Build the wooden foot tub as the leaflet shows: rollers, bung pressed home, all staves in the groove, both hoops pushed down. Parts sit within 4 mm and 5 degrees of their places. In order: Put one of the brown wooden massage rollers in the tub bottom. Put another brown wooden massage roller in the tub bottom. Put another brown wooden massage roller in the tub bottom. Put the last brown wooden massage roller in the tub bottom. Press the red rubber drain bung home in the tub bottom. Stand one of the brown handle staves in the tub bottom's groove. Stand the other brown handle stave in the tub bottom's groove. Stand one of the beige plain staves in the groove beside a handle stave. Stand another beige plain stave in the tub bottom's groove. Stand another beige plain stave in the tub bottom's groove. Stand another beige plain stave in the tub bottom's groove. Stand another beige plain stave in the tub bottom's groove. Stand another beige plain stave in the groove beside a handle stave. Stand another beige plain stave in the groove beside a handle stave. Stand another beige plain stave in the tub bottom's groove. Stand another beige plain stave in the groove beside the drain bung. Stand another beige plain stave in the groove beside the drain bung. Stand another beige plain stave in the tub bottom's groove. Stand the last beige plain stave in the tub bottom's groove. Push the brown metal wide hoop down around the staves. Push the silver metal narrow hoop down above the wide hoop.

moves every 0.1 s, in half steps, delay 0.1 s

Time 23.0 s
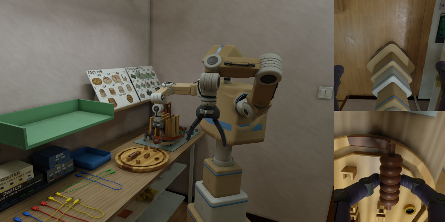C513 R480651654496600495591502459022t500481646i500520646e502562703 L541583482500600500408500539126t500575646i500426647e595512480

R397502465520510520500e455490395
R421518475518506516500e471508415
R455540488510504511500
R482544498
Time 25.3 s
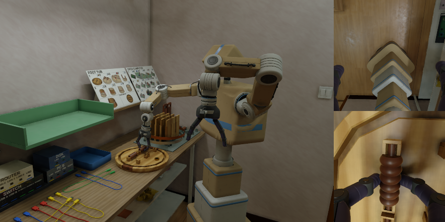C513 R462663649485599509588517456022t500481646i500520646e495568683 L541583481500600500408500539126t500575646i500426647e596511479

R503500502
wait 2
Rt500509497i500487496
R502500501t500502500i500498500
Rt500498500i500502500
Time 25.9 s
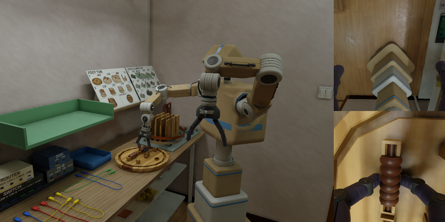C513 R462663649485598509588517456023t500481646i500520646e495568683 L541583481500600500408500539126t500575646i500426647e596511479

R504492500t500496500i500504500
R508464498t500494500i500505500
R515440498t500494499i500505500
R531442508498496496500t500497500i500502500e501462520
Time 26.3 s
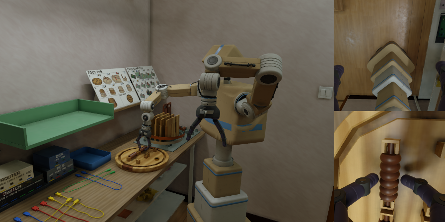C513 R463657648485598508588517456034t500474646i500525646e495565685 L541583481500600500408500539126t500575646i500426647e596511479

R552460519498492492500e505462529
R582476536498486485500e513468546
R605484548497480479500e522472562 Le494500501
R615486557495478478500e530478572 Le494498501
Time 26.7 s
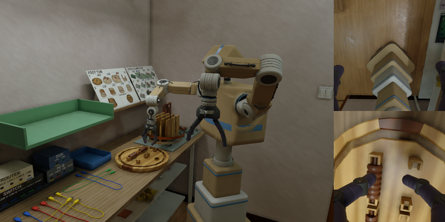C513 R475652653491599506592511463036t500473646i500526646e497559691 L541583481500600500408500539126t500575646i500426647e595512480

R621490563497478479500e538490574
R613488572497480482500
R608492583498482485500
R598494591498486489500
